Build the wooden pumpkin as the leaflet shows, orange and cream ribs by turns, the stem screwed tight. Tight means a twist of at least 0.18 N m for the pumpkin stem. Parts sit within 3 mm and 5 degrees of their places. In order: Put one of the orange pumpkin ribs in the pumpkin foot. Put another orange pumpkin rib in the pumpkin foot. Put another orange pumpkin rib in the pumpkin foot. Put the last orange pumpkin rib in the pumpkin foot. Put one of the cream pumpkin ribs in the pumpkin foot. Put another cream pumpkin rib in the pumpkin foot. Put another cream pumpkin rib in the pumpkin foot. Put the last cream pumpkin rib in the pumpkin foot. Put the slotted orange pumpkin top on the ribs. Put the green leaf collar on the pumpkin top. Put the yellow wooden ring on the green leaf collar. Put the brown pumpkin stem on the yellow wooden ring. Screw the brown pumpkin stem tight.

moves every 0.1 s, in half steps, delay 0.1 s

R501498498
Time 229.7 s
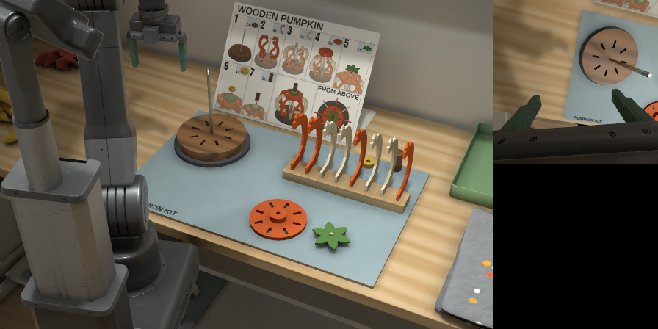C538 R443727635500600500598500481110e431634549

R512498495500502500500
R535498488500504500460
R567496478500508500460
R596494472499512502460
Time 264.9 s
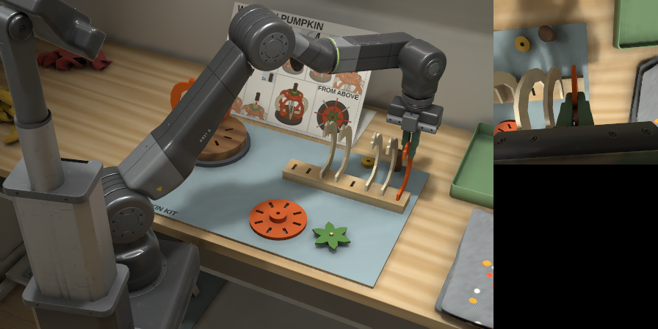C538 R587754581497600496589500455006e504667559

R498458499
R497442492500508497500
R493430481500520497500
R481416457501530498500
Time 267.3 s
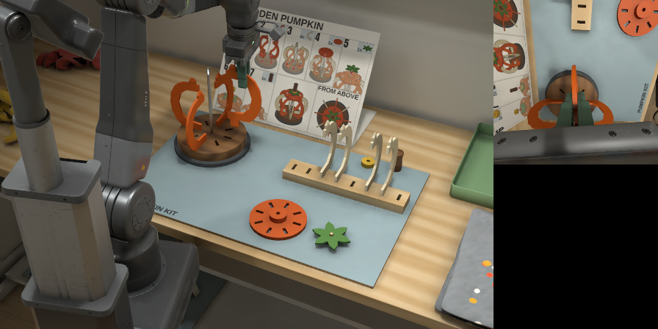C538 R492734623500600499463499407006e445636553

R481548515502514501500
R495526503
hold
hold
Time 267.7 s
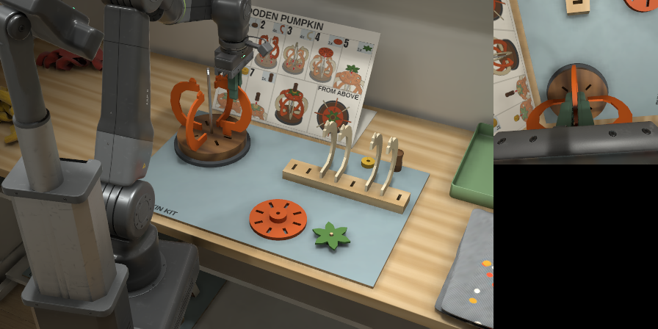C538 R488743627499600500455500411006e446638559

R498498499501500498500
hold
R500498497
R500498497
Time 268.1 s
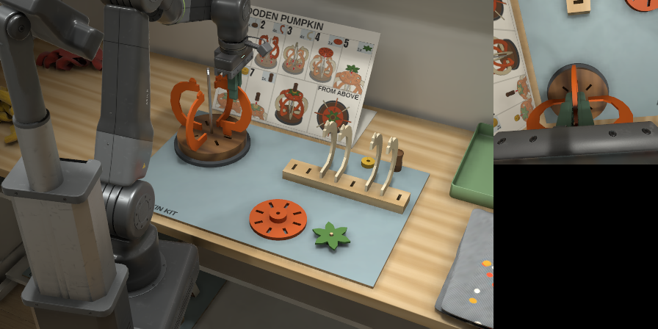C538 R488743627500600500455500411006e446638559

hold
hold
hold
R500500497
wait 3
R500500500
R500504500
R500508497
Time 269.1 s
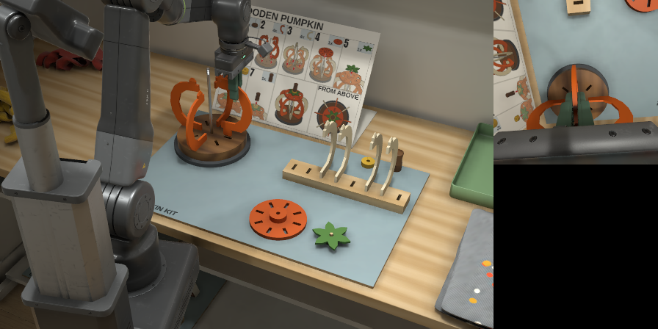C538 R489744627500600500455500411006e446638559

R498510496
R498508499
R498508499
R498508499
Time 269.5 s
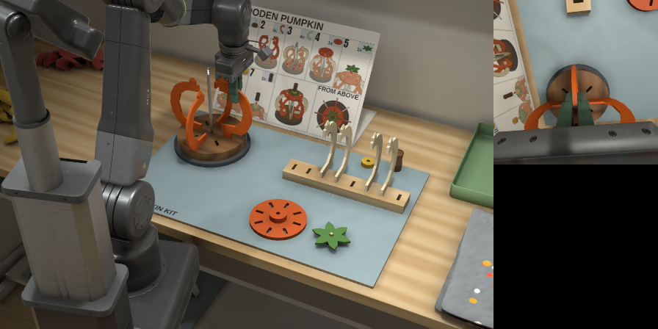C538 R488746627500600500455500411006e446639560

R498508499
R498508499
R500508497
R500508497
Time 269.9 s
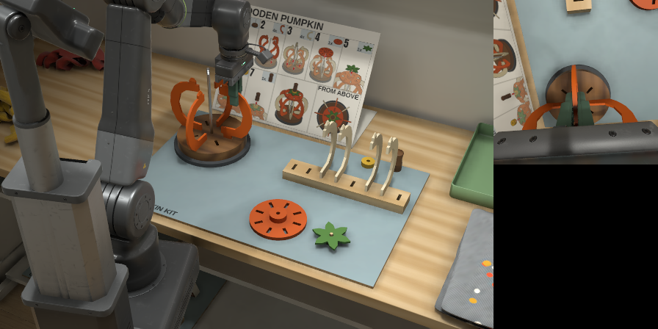C538 R488748627500600500455500411006e447639561

R498508499
R498508499
R498508499
R500506497
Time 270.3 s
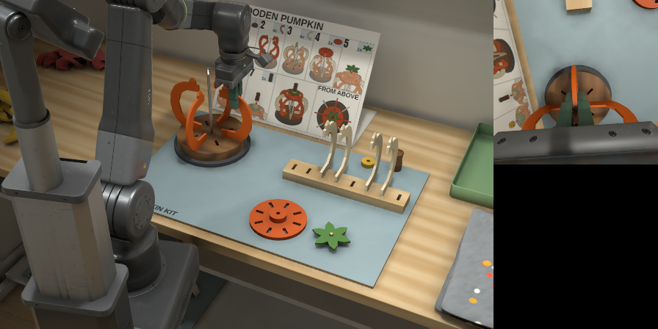C538 R488750627500600500455500411006e447640562

hold
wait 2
R498500499500500500519
hold
hold
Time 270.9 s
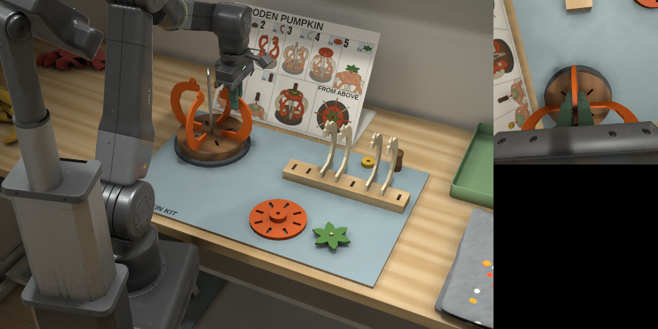C538 R488751627500600501455500411006e447640562

hold
hold
hold
R500486497
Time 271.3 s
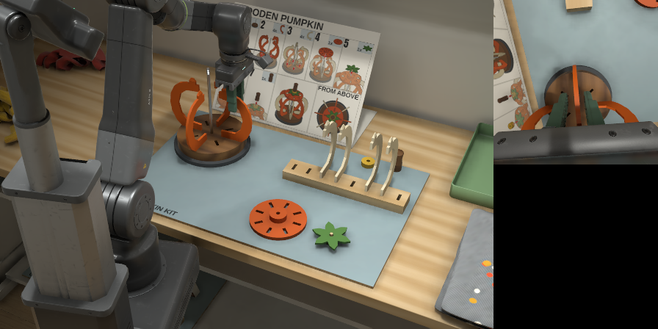C538 R488751627500600501455500411025e447640563

R500466497
R498448499500494500500
R498440499500486500500
R512432492498474499500
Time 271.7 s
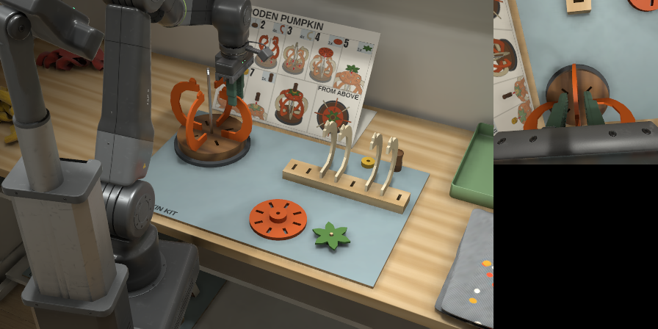C538 R488745627500600501456500410025e446638560

R536424483497456500500
R559426472499444502500
R578440465499440502500
R591456460499438502500
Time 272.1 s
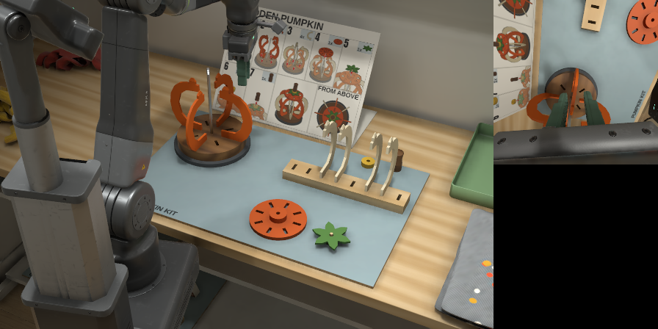C538 R496729624499600500485500401025e446637554

R596474456499438502500
R599488453499438502500
R600500455497438500500
R598512455498436499500
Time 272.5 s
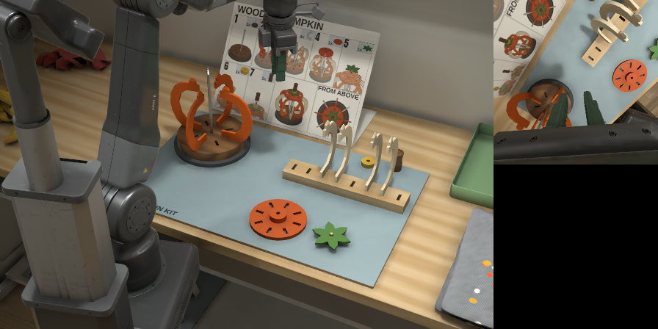C538 R517723615498600499532499405025e454638553

R596526456500436500500
R585544460499438502500
R567564468499440502500
R544568477499448502500
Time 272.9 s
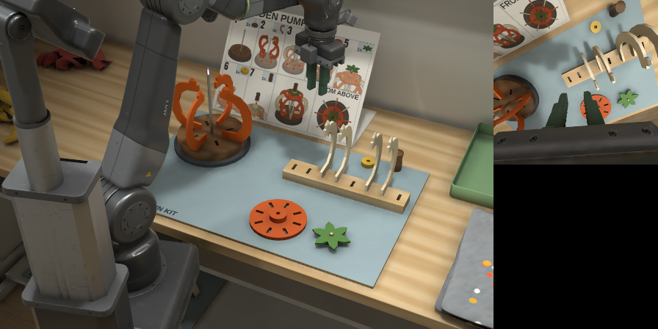C538 R538729605498600497572500430025e466642557

R522556487500462500500
R508534494500478500500
R500514497
hold
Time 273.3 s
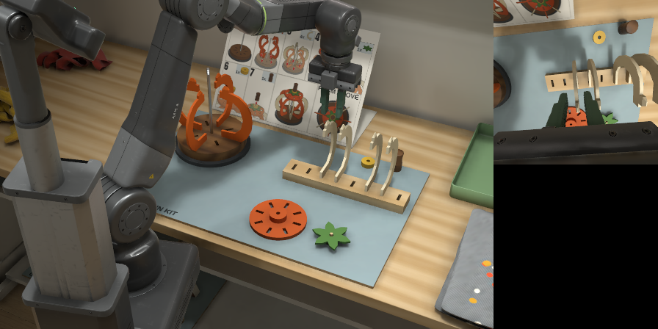C538 R545741602498600496589501455025e473646560

hold
hold
hold
hold
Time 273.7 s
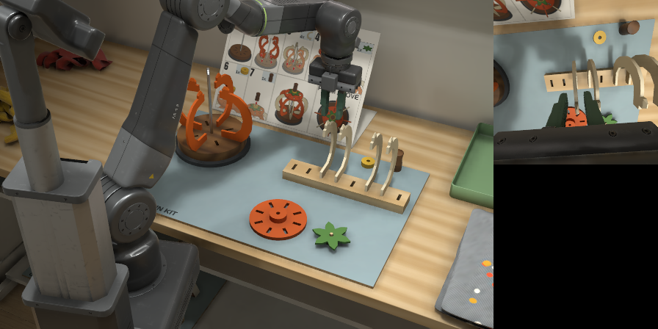C538 R545741602498600496589500455025e473647560

hold
hold
R496510499
R496526499500498500500
R497544500
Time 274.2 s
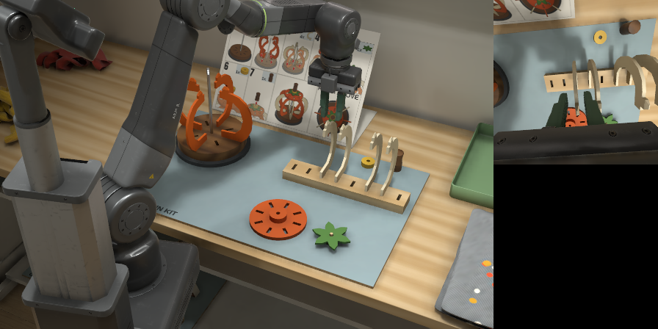C538 R545743602498600496589500455025e473647560

R497552497
R497542497
R497526497500500497476
R497512497
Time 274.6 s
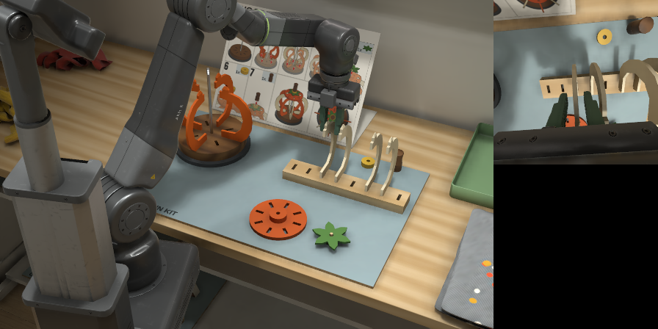C538 R545753602498600496590500456025e476649563

R497502500
hold
hold
hold
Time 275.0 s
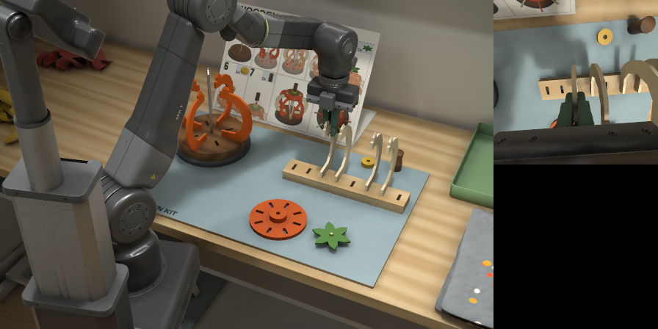C538 R544754602499600496590499456006e476649563

R498496499
R498478499
R497458500
R489444498
R476434495
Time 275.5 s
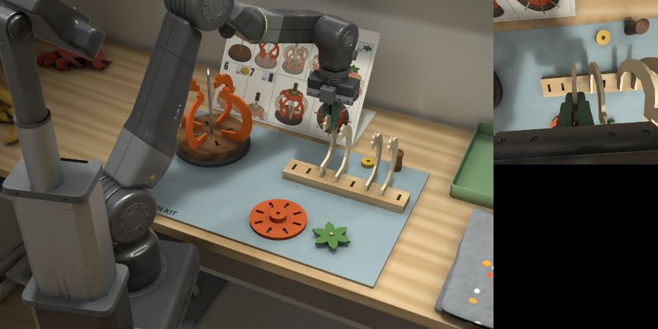C538 R544748602499600496590499456006e475648562

R451420492
R428408491500498500500
R414404492500496500500
R409406495500496503500
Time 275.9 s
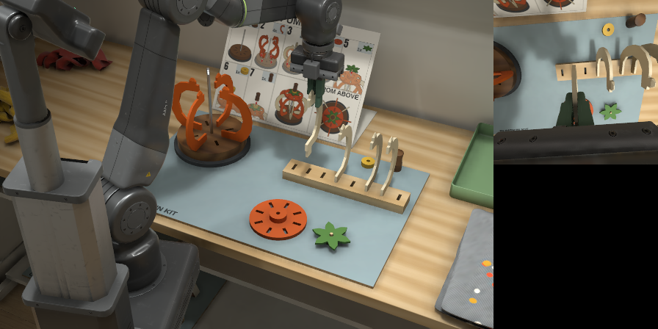C538 R533730601499600496590499456006e464641555

R405410502500494503500
R404412510500494500500
R402414515500492500500
R400418524502490501500
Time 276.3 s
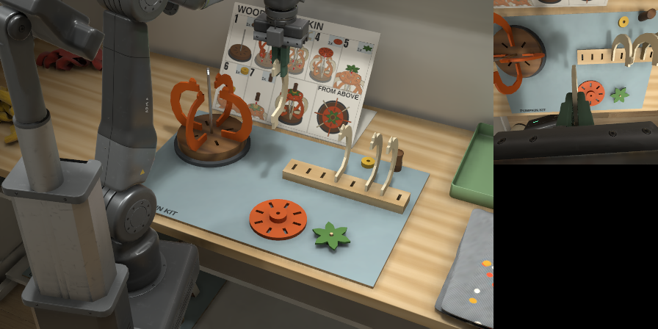C538 R512711602499600496592499460006e448634543

R399426540502486501500
R400434554502484501500
R406446569500480503500
R408458582502478501500
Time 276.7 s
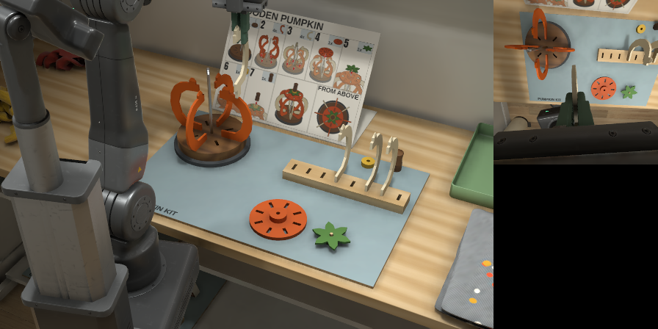C538 R491695612499600497596500471006e439632537

R413474594502476501500
R419486602502474501500
R425502610502472501500
R431516613504470501500
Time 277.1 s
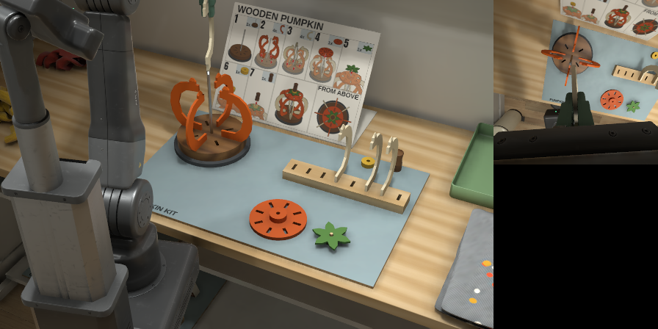C538 R472690632500600497599500489006e438634546

R442540609504468501500
R455564601503468500500
R471592579503470500500
R489614549503472500500
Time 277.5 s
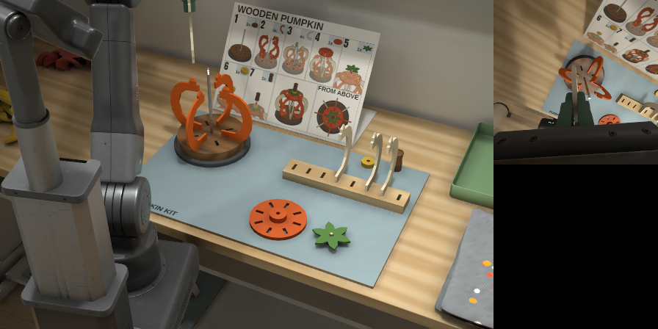C538 R461701655500600498599500513006e436640565

R507624514503476500500
R519626490502482501500
R525618474502488501500
R523606470503492500500
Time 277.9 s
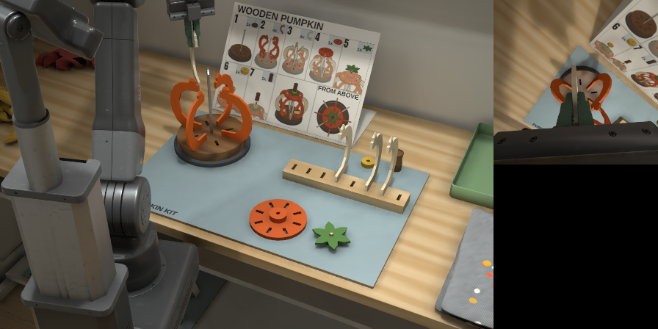C538 R463728657500600499596500528006e437643572

R517578475501496498500
R510550485
R504524493500498500500
hold
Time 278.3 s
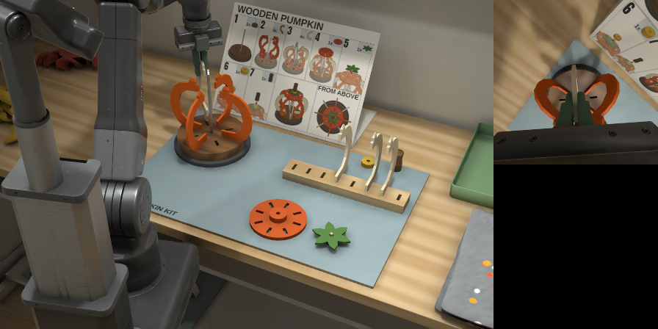C538 R466743653500600500595500531006e439644574

R500498497500500500500
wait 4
R501498498
hold
hold
hold
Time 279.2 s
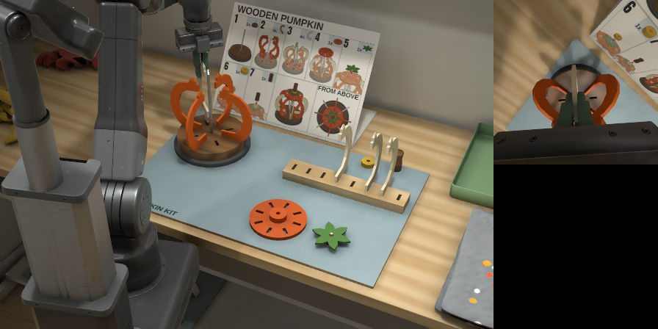C538 R466743653500600500595500531006e439644574

R500502497
R500506497
R500508497
R498508499
R498508499
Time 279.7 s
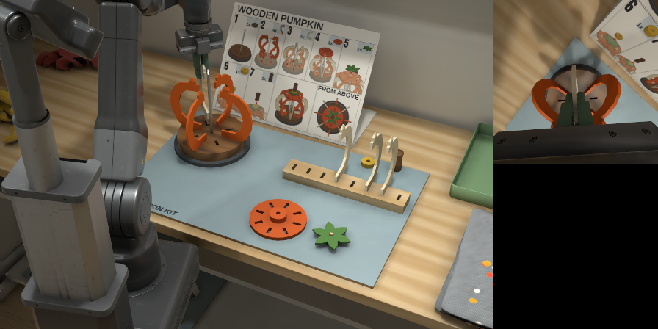C538 R466745653500600500595500531006e439645574

R500508500
R501508498
R500508497
R500510497
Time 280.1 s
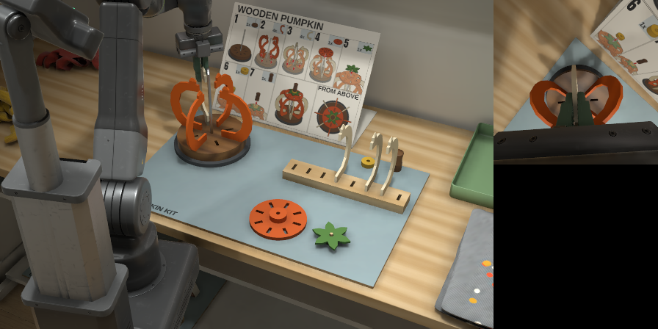C538 R466747653500600500595500531006e439645575

R500510497
R498508499
R498508499
R500508497
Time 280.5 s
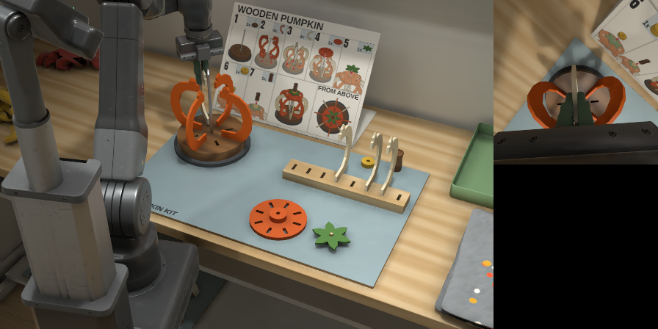C538 R466749653500600500595500531006e439646576

R500508497
R501506498
hold
hold
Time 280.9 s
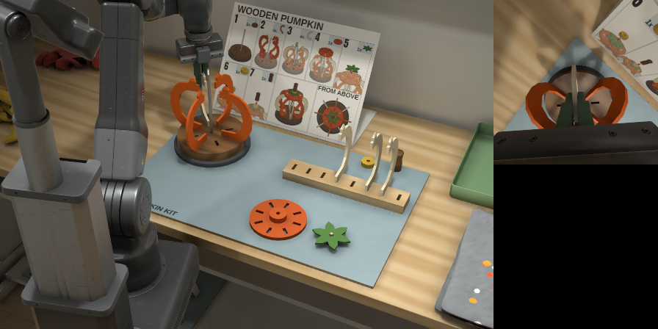C538 R466751653500600500595500532006e439646577

R500498497
hold
hold
hold
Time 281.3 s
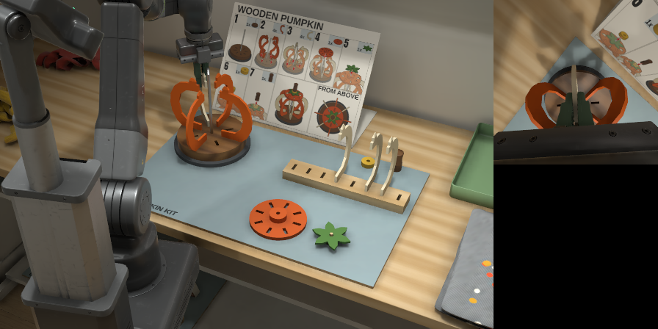C538 R466751653500600500595500531006e439646577

R500498500500500500519
hold
hold
R500500497
hold
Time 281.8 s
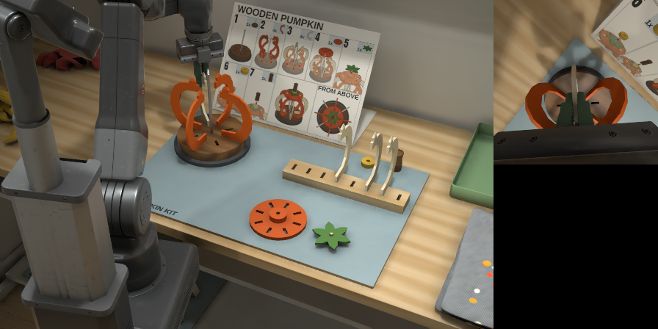C538 R466750653500600500595500531012e439646577

R500498497
R498496499
R498480499
R501458498
